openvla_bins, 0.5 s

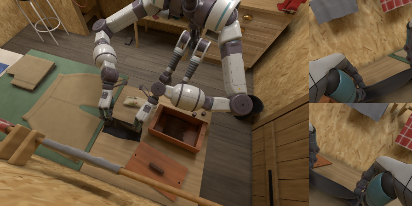R -271 87 887, 3 83 55, -27 54 -80, 0, tips 17 55 150, 32 63 154, 5 70 154. L -102 138 864, -33 72 61, 27 -55 79, 0, tips 22 -54 151, 30 -73 154, 6 -68 152. Camera 1690, 2 -48 -88

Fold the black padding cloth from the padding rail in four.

138 114 155 135 130 127 0 128 128 128 128 128 128 128 128 128 138 114 155 134 130 127 0 128 128 128 128 128 128 128 128 128
